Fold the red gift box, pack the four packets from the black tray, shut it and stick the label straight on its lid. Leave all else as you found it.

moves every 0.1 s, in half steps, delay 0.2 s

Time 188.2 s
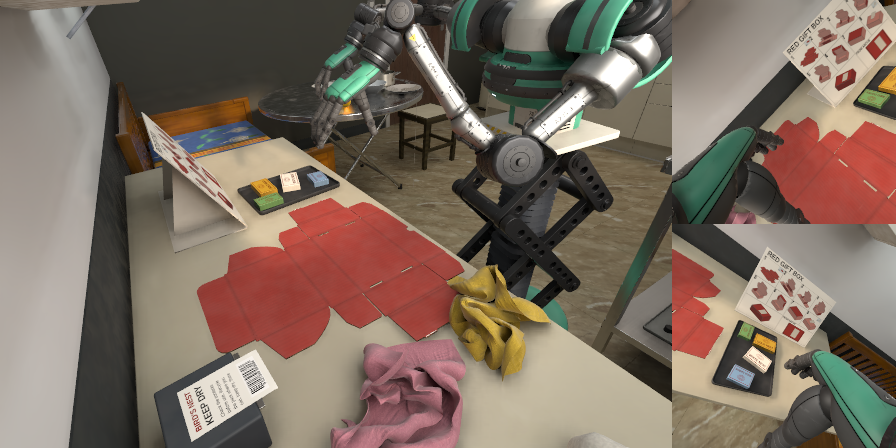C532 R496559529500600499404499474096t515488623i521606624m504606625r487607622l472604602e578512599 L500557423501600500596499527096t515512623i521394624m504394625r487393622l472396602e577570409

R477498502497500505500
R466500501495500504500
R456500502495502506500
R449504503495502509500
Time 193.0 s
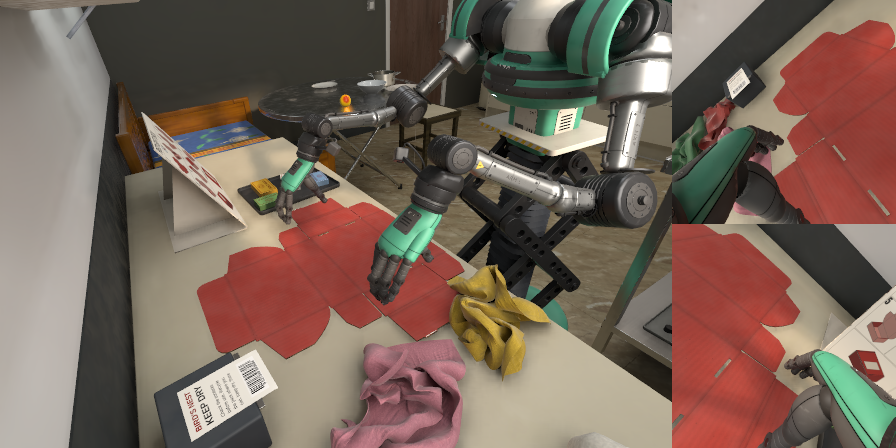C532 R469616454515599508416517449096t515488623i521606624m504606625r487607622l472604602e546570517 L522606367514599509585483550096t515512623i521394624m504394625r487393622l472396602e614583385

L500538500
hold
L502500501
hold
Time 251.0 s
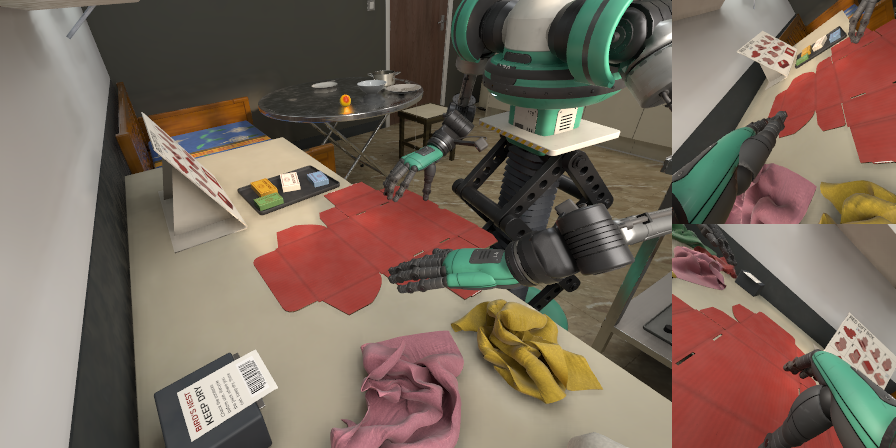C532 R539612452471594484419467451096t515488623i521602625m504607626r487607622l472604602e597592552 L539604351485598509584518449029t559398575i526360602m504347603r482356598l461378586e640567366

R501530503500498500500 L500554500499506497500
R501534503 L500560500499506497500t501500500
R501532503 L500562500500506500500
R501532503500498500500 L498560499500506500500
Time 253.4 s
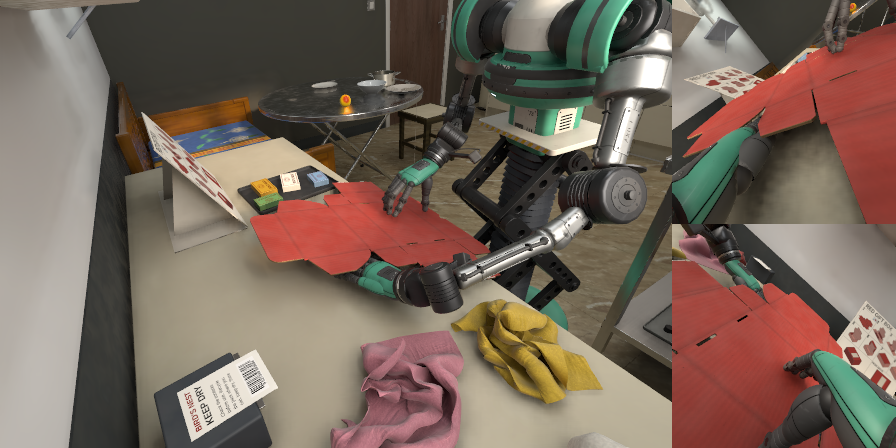C532 R539622452478597487418474449096t515487623i521602625m504607626r487607622l472604602e597592552 L510635386479594526560534428029t555396574i527357597m504347602r482355598l460378585e607580384

R495498497514500478500
R495500497515500479500m500499500 L500500500t499499500m500500501
R496502498512500481500 Lm500501501
Lt501500500m499500500
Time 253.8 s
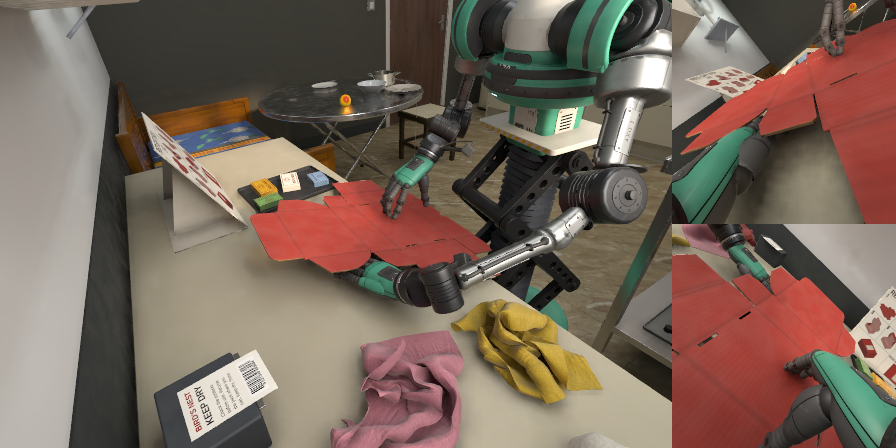C532 R538621452495600497415494448096t515487623i521602625m504607625r487607622l472604602e592594545 L510635386479594526561534428029t555396574i527357597m505347602r482355598l460377585e607580384

Lm500499499
Lt502501500i499500499
Lt500500499
R502512501 Lt501500500
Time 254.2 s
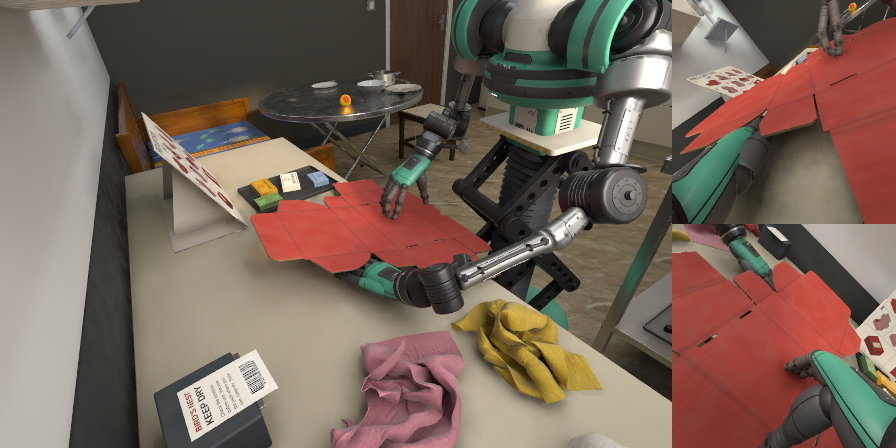C532 R538620452500600500415500447096t515487623i521602625m504607624r487607622l472604602e590594541 L510635386479594526560534428029t556396574i527357597m504346602r482355598l460377585e607580384

R502516501m500498502 Lt500499500i500499499
R501520503
R501520503 Lt499500500i500499499
R501522503 Lt495498501i500499500
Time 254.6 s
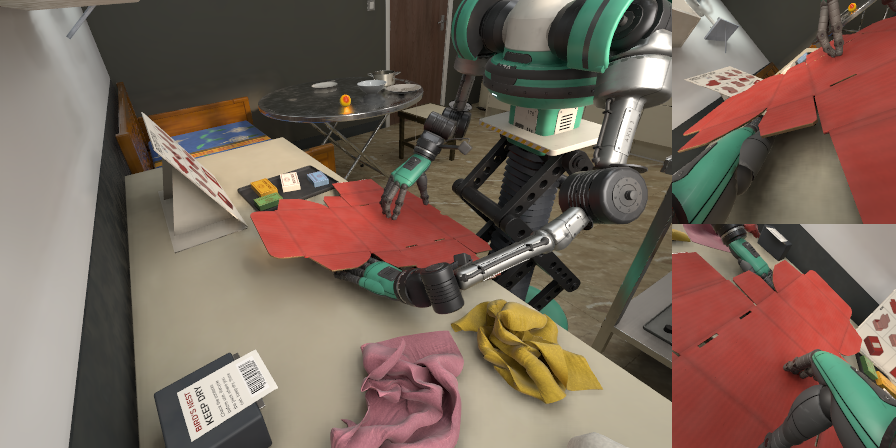C532 R538620452499600500415499447096t515487623i521602625m503607625r487607622l472604602e590594541 L511635386478594526560534428030t557396574i526357597m505346602r482355598l460378585e607580384

R501522503505500494500m501498502 Lt492497501
Lt498499500i500499499
R501522503 Li500502502
Lt503501500i500503503
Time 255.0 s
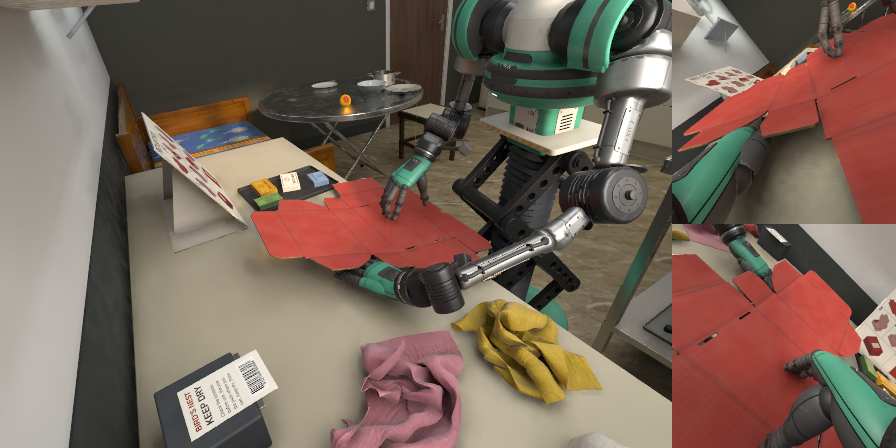C532 R538621452498600500415499448096t515488623i521602625m504607625r487607622l472604602e590594541 L511635386479594526560534428028t553395575i527357598m505346602r482355598l460378585e607580384

Li500498497
Lt503501499
Lm499500500
Lt504501499
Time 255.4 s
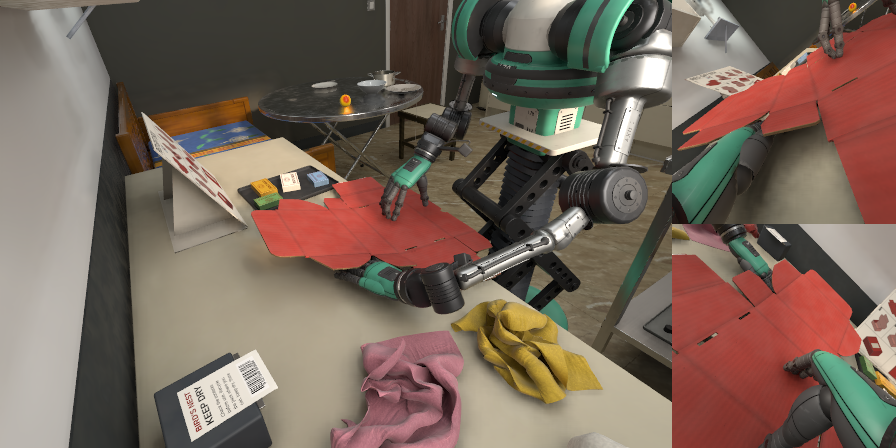C532 R538621452498600500415498448096t515487623i521602625m504606625r487607622l472604602e590594541 L511635386479594526561534428027t554396575i526360602m505346602r482355598l460378585e607580384

R503522504 Lt503501499
R503524504 L496498503
L485494517499508502500t503501499
L469490534499514502500t505501499
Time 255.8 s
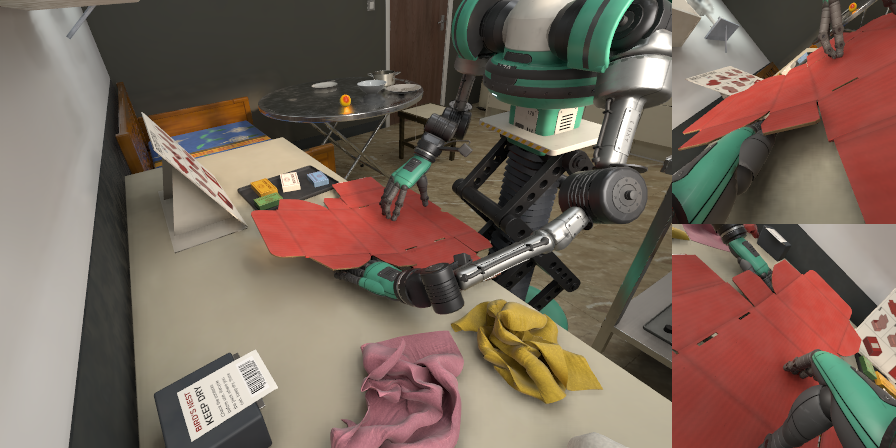C532 R538621452498600500415498448096t515487623i521602625m504606625r487607622l472604602e590594542 L510635386479594526561534428028t554396575i526359600m504347602r482355598l460377585e607580384

L459486544500518500500t506501498
R503526504 L461482545498520499500i501497496m501500500
L480472539496522498500t502500499i501497495
R505526503m503496503 L501460532495522497500t501500499i501497495
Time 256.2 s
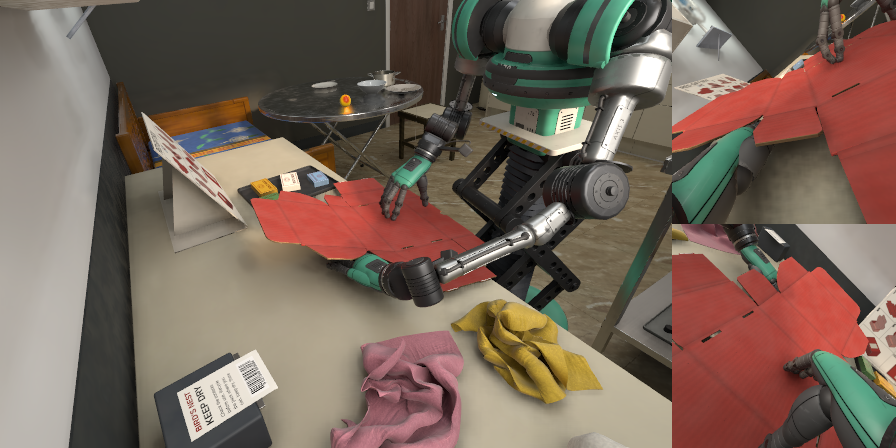C532 R538621452497600499415497448096t515487623i521602625m503608624r487607622l472604602e590594542 L505633393481594529553535423029t558397574i526359600m504347602r482355598l460378585e601578386

Rm503494503 L521456524489524495500t500499499i500500499
Rm504494504 L532458521482524491500t499499499
Rm503494503 L538466522480526490500i500500499
R501524503m502497503 L540474523480526492500t504500497i500496495
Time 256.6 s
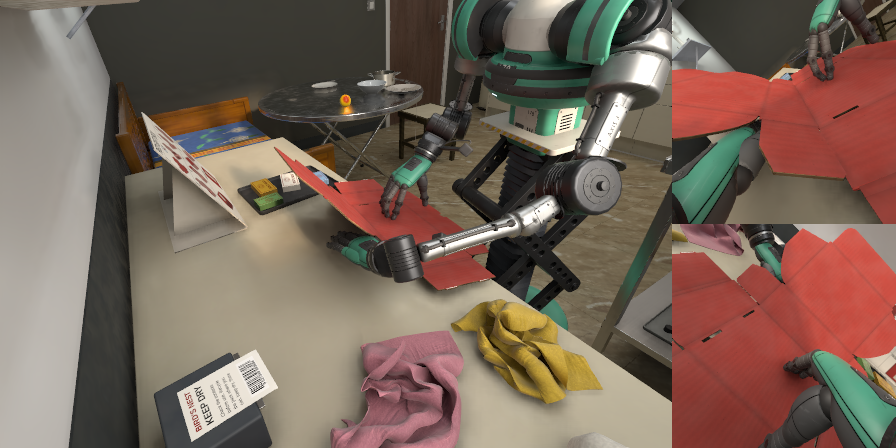C532 R538620452496600499415496448096t515487623i521602625m503607625r487607622l472604602e591594542 L506626399487596526540529413028t555397576i526360601m505347602r482355598l460377585e597576386

L538484522480526492500t505500496
R500520504m500503501 L538490522480526492500t506500497e509494482
R500524504m499504501 L536500523480528494500t508501498
Rm499505500 L532506521481526497500
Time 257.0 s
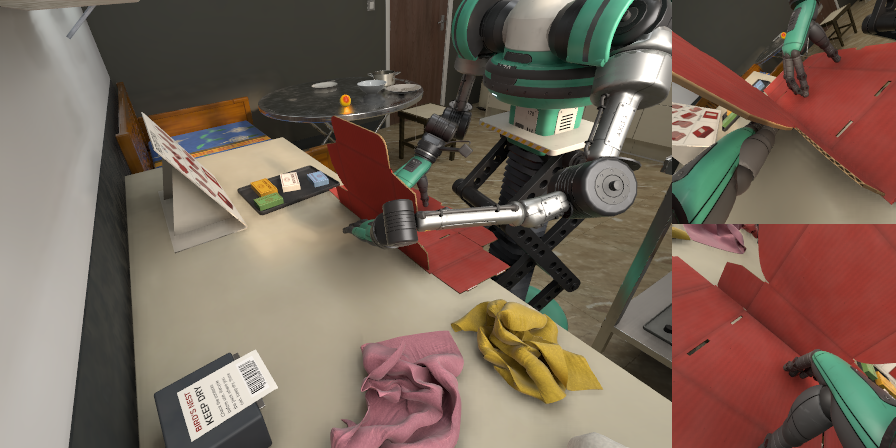C532 R538621451498600500415498447096t515487623i521602625m506601627r487607622l472604602e590594541 L515621402496599513525513404026t551394573i526360601m505347602r482355598l460377585e600575383

Rm498506500 L520506513487518498500t508503499
Rm498507500 L504506500496504498500t507503500
Rm498508500 L477504484513486502500t508504501i501497496
R498524504m497508500 L453506469528468507500t505503502
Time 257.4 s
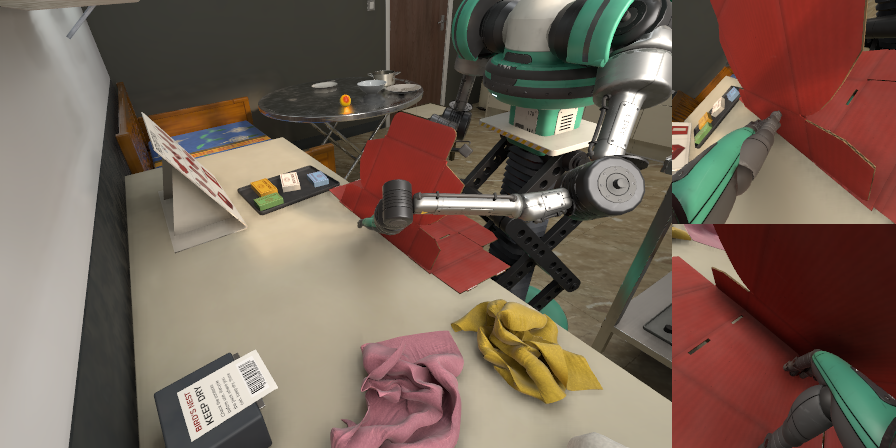C532 R538621452498600499415498447096t515487623i521602625m506602626r487607622l472604602e590594542 L520621406500600502512502401026t553394572i526360601m505347602r482355598l460377585e601575381

R498524504m497509500 L439516462533460510500t505503502
Rm497509500 L438528459533458510500t502501502
Rm498510500 L455532448528460512500
Rm498510500 L481530432520464510500
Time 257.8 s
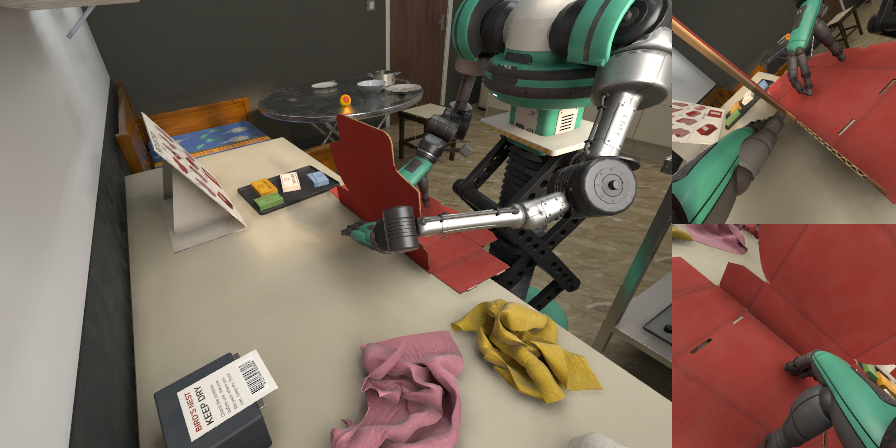C532 R539622451498600499415498447096t515487623i521602625m505603625r487607622l472604602e590594542 L511623401493598520532521408029t559397574i527360601m505347602r482355598l460377585e600575382

Rm498511500 L512516414510474507500t499499500
L536498404503482504500t497499500
Rm498509499 L548486401499486502500
Rm498504500 L551484405500488500500t500499500
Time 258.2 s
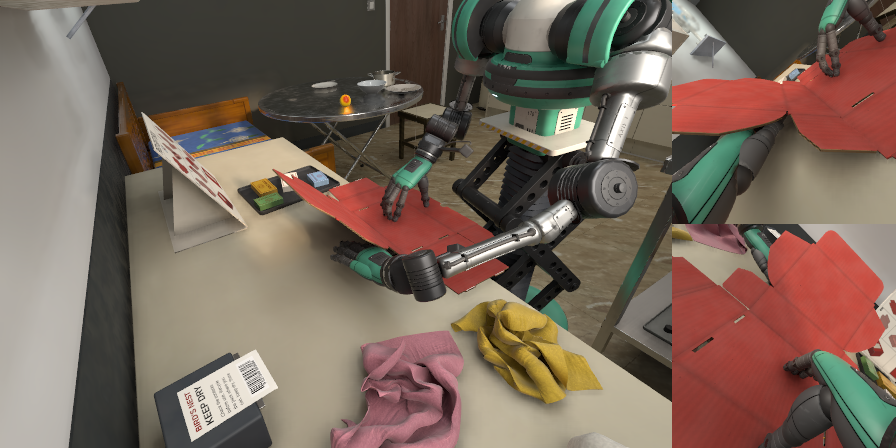C532 R539622452498600499415498447096t515487623i521602625m504609625r487607622l472604602e591594542 L510627386482594529550534420029t559397574i527359601m505347602r482355598l460377585e601576383

R498524504m498503500 L552484407501488498500t499499500
Rt501501500 L554480417499488497500t499499500
Rm499502500 L563462456497490496500
Rm499501501 L570446500496492495500
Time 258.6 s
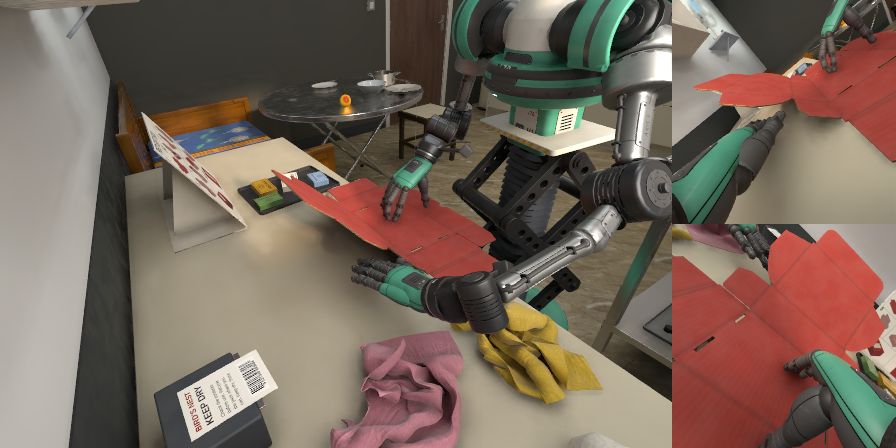C532 R539622452498600499415498447096t515487623i521603625m503610625r487607622l472604602e591594542 L521623367479594527557535426028t557397574i527359601m505347602r482355598l460377585e610574376

Ri500504499m499500501 L573438533494492495500t497499500e616494483
Ri500505498 L573436546495494493500t495498500
Rm499499502 L571436550496494494500t497499500
R496524503i500501500m499498502 L566440547496494494500t501500500
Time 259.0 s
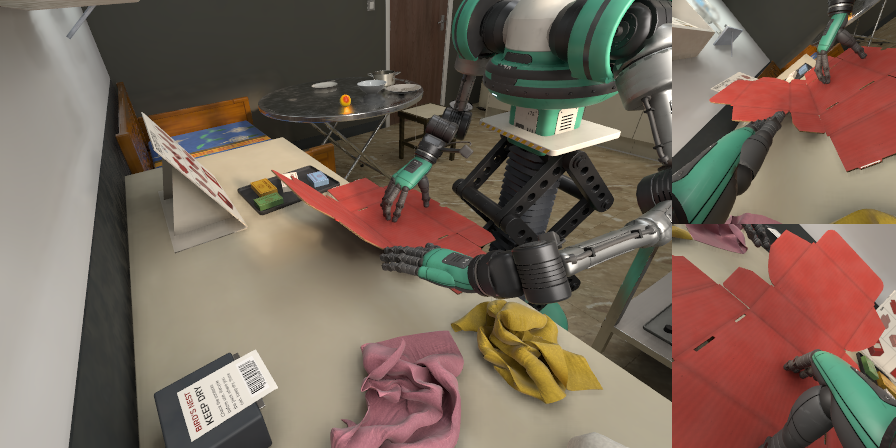C532 R539622452498600499415498447096t515487622i521605625m503610624r487607622l472604602e591594542 L536612367480596522563530428028t555396574i527359601m505347602r482355598l460377585e630574371

Rt501502501m499497502 L541462530t501500500
Ri500499501 Lt502501500
Rm499496502 Lt499500500
Rt501503500 Lt501500500
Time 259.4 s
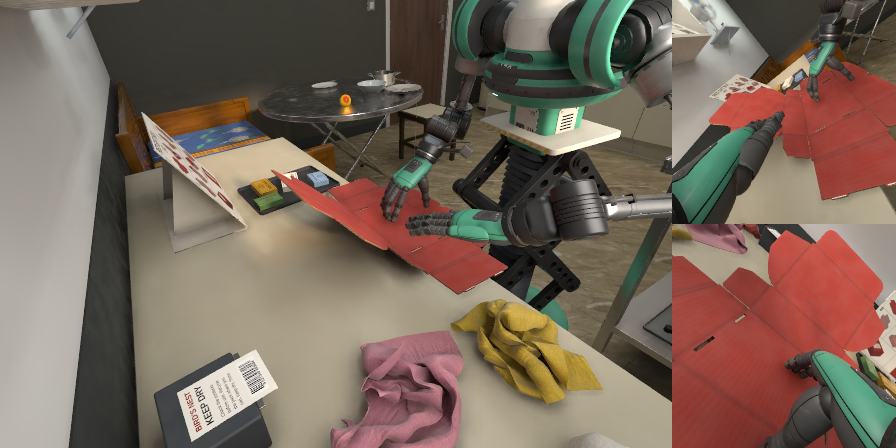C532 R538622451498600499415498447096t515487623i521607624m504610625r487607622l472604602e590594542 L548601374482597518566526429027t555396574i527359601m505347602r482355598l460377585e647570371

Rm500496502
Rt501504501
Rt501505501m500495502
Rt501506502 L494504499
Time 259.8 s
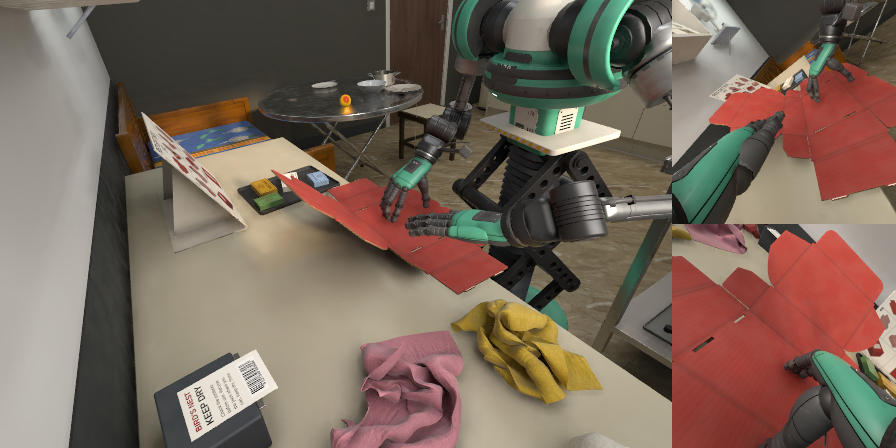C532 R538622451498600499415498447096t515488622i521604625m504609624r487607622l472604602e590594542 L547601374482597519566526429028t556396574i527359601m505347602r482355598l460377585e647570371

Rm499494503
hold
Rt500503500
R500526504m500493503
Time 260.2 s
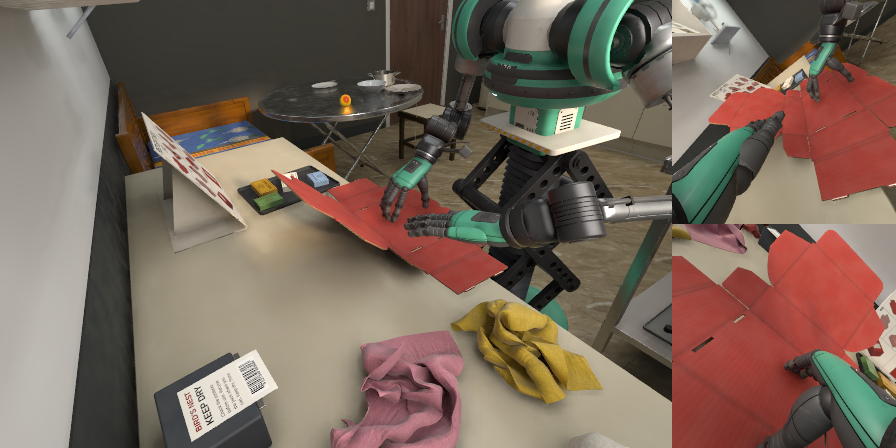C532 R538622451498600499415498447096t516489623i521604625m504609624r487607622l472604602e590594542 L547602374482597519566526429028t556396574i527359601m505347602r482355598l460377585e647570370

hold
Rm500493503 Lt510508504i499502502m500502502
Rm500492503 Lt522532520i497513512m499511510r501506506l500501502
Lt514562538i496521517m499524518r502515514l503505507
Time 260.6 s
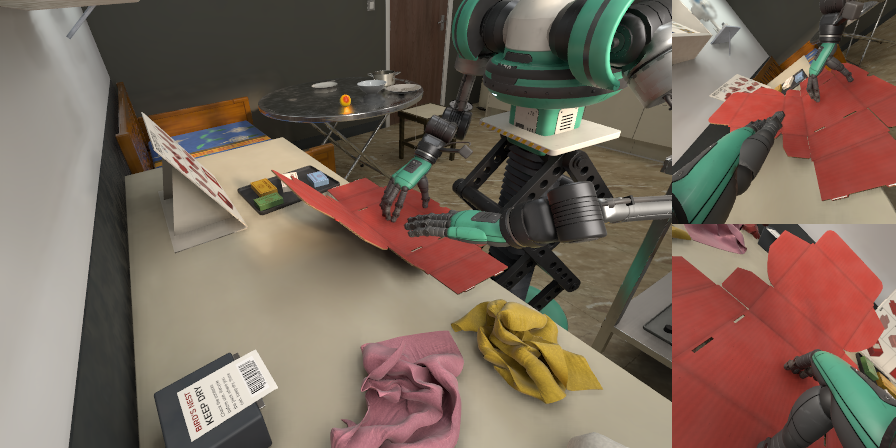C532 R538622451498600499415498447096t516490623i521604625m504608625r487607622l472604602e590594542 L547602374482597519566526429028t556396574i527360601m505347602r482355598l460377585e647570371

Lt480584544i496528517m499536518r504527519l507512513
R502526505 Lt442584529m500532511r504523514l509514513
Rm499491502 Lt450551512i499512506m500520505r502515508l507509507
Lt472527499m500509502r501512505l504505504
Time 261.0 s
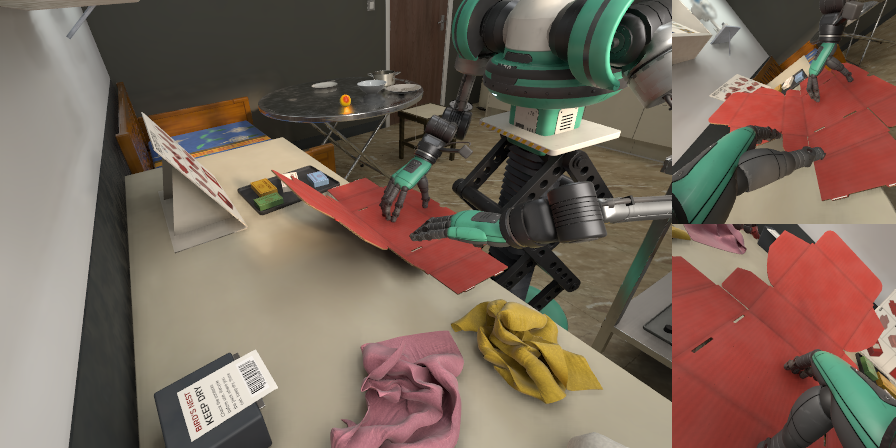C532 R538622451497600499415497447096t516490623i521604625m504608625r487607622l472604602e590594542 L547602374482597519566526429073t561471620i522387621m504380623r486377615l466386595e647570371

Lt490511497l502504503
Rt499502501 L498500499t493506498
Rm500490503 Lt495502499
hold
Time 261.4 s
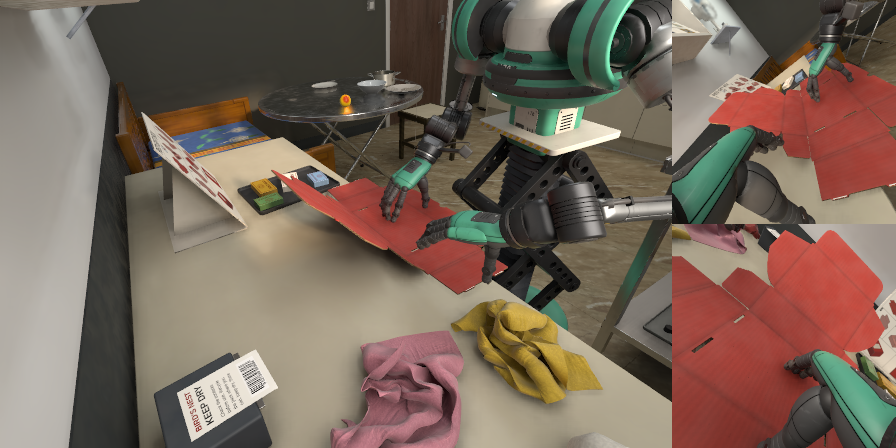C532 R538622451498600499415498447096t516490622i521604625m504608625r487607622l472604602e590594542 L547602374482597519566526429096t519511623i521396625m504393626r487392622l471394602e647570371

hold
Rm500490503
hold
Rm500489503
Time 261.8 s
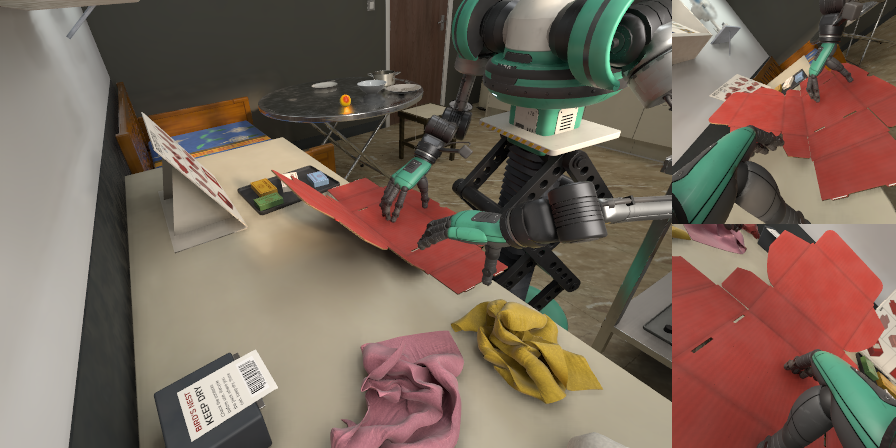C532 R538622451498600499415498447096t516490623i521604625m504608625r487607622l472604602e590594542 L547602374482597519566526429096t515512623i521396625m504394626r487393622l472396602e647570371

Rt499502500
hold
hold
Rm499488503
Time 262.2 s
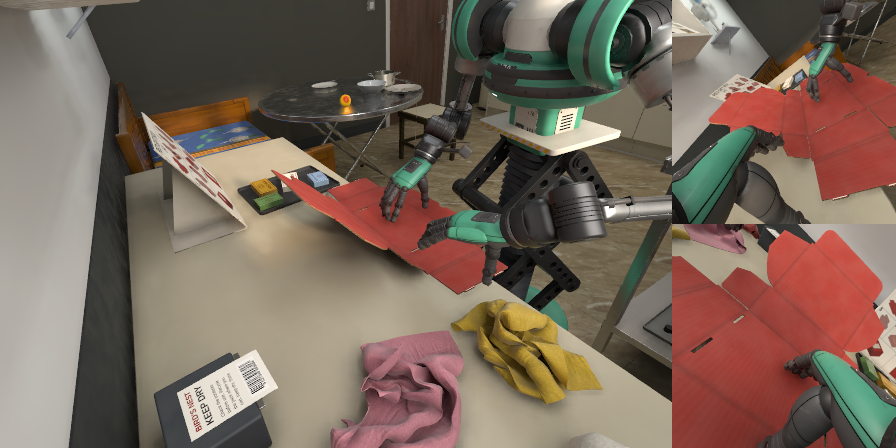C532 R538622451498600499415498447096t515490623i521604625m504608625r487607622l472604602e590594542 L547602374482597519566526429096t515512623i521396625m504394626r487393622l472396602e647570371

Rt499503501
hold
hold
Rm500487503
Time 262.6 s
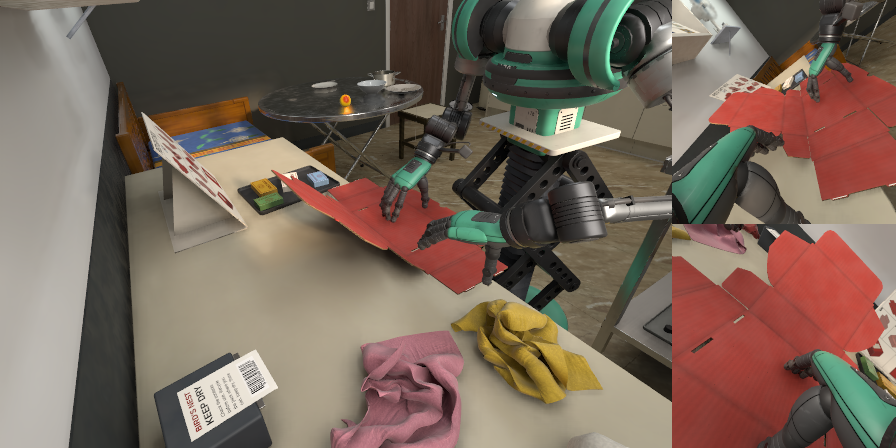C532 R538622451498600499415498447096t515490623i521604625m504608625r487607622l472604602e590594542 L547602374482597519566526429096t515512623i521396625m504394626r487393622l472396602e647570371

Rt500502500
hold
hold
hold
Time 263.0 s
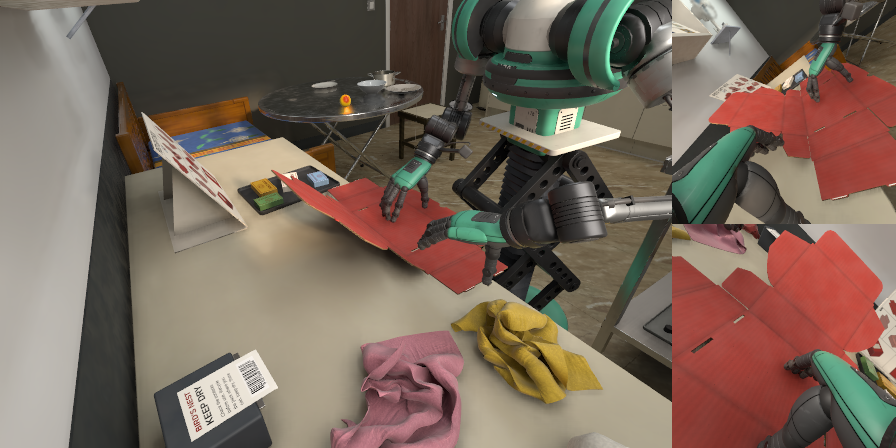C532 R538622451498600499415498447096t515490623i521604625m504607625r487607622l472604602e590594542 L547602374482597519566526429096t515512623i521396625m504394626r487393622l472396602e647570371

hold
Rm499486503
hold
hold
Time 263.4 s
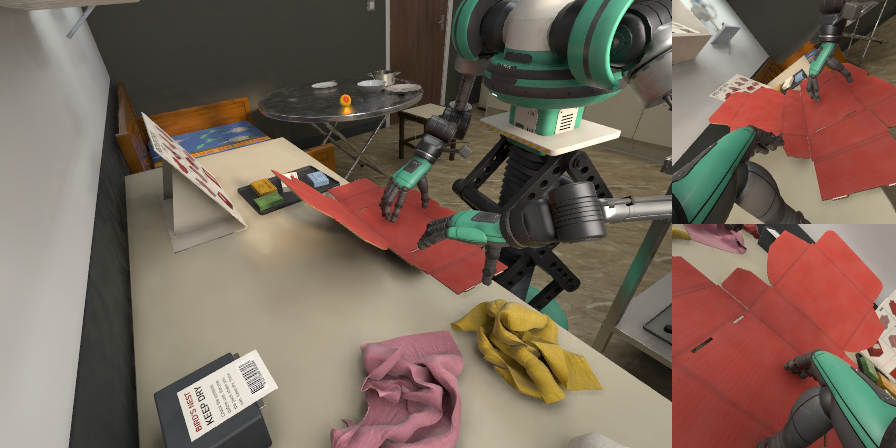C532 R538622451498600499415497447096t515490623i521604625m504607625r487607622l472604602e590594542 L547602374482597519566526429096t515512623i521396625m504394626r487393622l472396602e647570371

hold
Rm500486503
R509518509t500514503i500494501m500490501r500495500l500496502 L491502518499502497500
R517504515t500518502i500489500m500487500r500489500l500492504 L481506551496504495500
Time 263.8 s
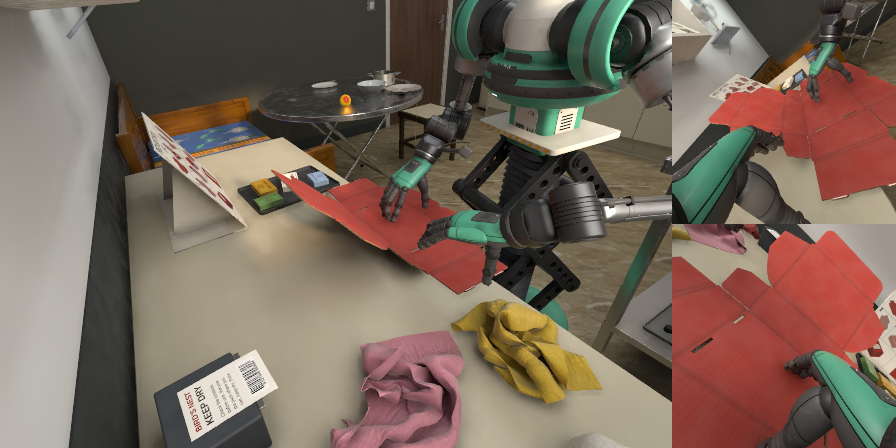C532 R538622451497600499415497447096t515490623i521604625m504607625r487607622l472604602e590594542 L547602374482597519566526429096t515512623i521396625m504394626r487393622l472396602e647570371

R526492520504500493500t500517501i500490500r500489500l500493504 L473506574492506494500
R531482523498498499500t500511500i500493499m500487501r500489500l500495502 L473506583490506493500
R531476523494496508500t499509500i500492500m500489501r500489500l501494503 L474504586492506494500
R531482523491496513500t499509500i500489500m500488500r500489500l501492503 L475504584491506495500
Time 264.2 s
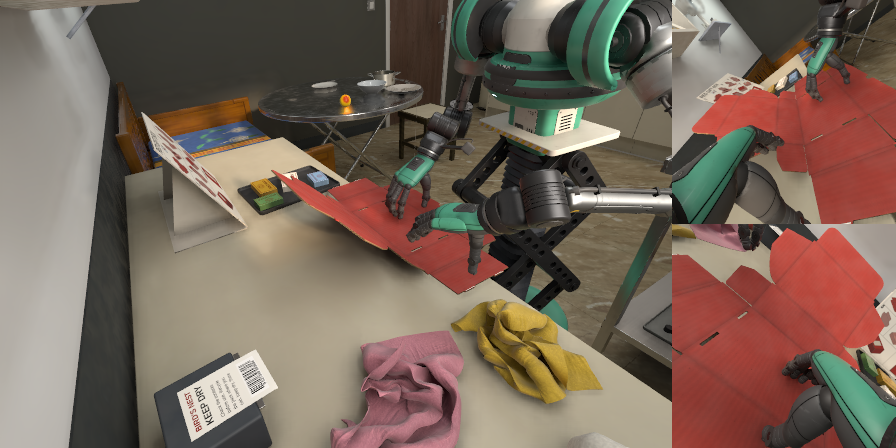C532 R541621453500600501415500447074t516506625i521593626m504597625r488597622l472598606e592594543 L544603383486598516565522427096t515512623i521396625m504394626r487393622l472396602e645571370

R529488522487496516500t500508500i500489500m500488500r500488500l500488502 L473506583491506495500
R529490522486494518500t500507500i500490500m500488500r500488500l500486501 L472506582492506494500
R528492524486494518500t501502500i500498500m500498500r500495500l500492500 L473506583492506494500
R528492524487494516500t501516497i500491499m500496499r500496500l500494500 L473506583492506494500
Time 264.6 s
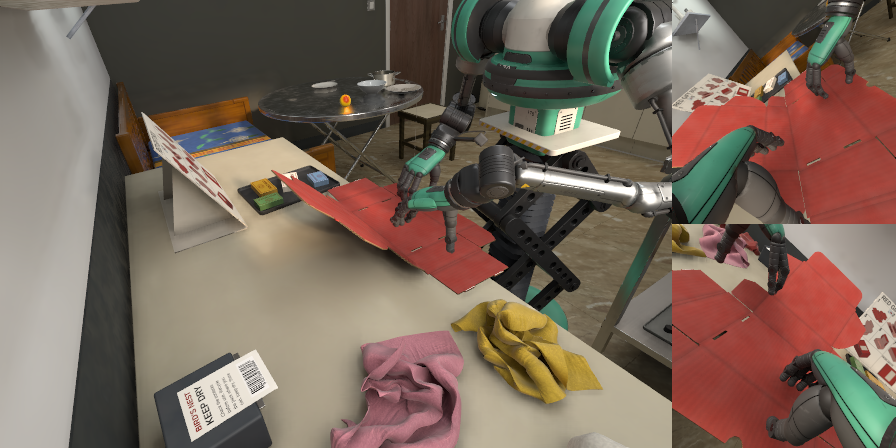C532 R548617458490599493418487445048t515517625i521580626m504581626r488580622l473584610e597592553 L538604402492599509562512422096t515512623i521396625m504394626r487393622l472396602e637572370

R529492522486494518500t500501500i500495500m500495500r500497500l500498500 L473506583492506494500
R528492521486494518500t500506499i500494499m500495499l500497500 L472508582492506494500
R527492523486494518500t501514496i500490498m500492498 L473518574493506496500
R527492523486494518500t500496500i500501500m500499500 L476532564495504497500
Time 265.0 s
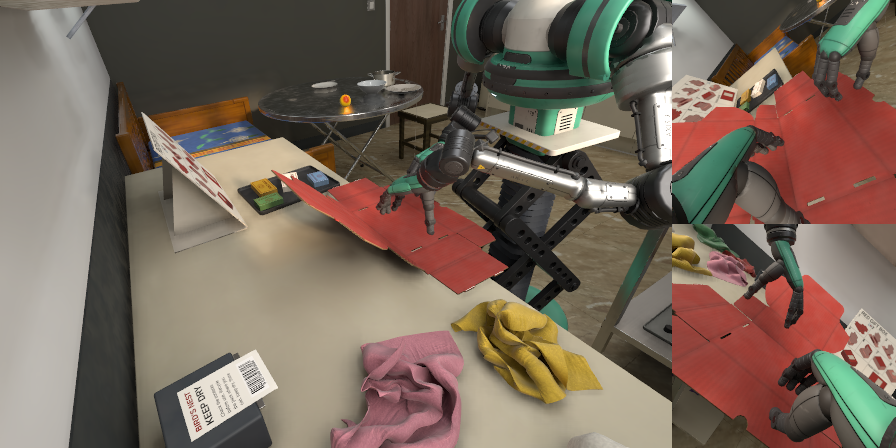C532 R553615463477596483423471443033t515525624i521572625m504574625r488574622l473577609e603586566 L532606419498600503559504419096t515512623i521396625m504394626r487393622l472396602e625576374

R528496521486494518500t499491502 L482542545495504497500
R526502520486494518500m500503501 L489548521
R521514515487494516500 L494548504500500500500
R517528511487492516500e516476522 L496542498
